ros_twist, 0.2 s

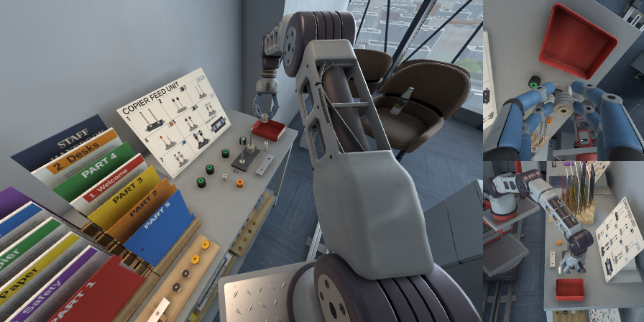R 971 -35 131, -29 9 -95, -27 -96 0, 24, tips 18 -20 146, 18 20 147, -18 21 147, -18 -22 147. Head -9 47. Camera 307 177 574, 67 -11 -73, -16 -99 0

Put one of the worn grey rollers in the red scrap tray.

twist: {linear: {x: 0.088, y: -0.103, z: -0.149}, angular: {x: -0.01, y: -0.03, z: -1.12}}
gripper: {position: 0.024}
thumb: {thumb_x: 0.000, thumb_y: 0.000, thumb_z: 0.000}
index: {index_x: 0.000, index_y: 0.000, index_z: 0.000}
middle: {middle_x: 0.000, middle_y: -0.006, middle_z: -0.002}
ring: {ring_x: 0.000, ring_y: 0.006, ring_z: -0.001}
head: {pan: 0.00, tilt: 0.00}
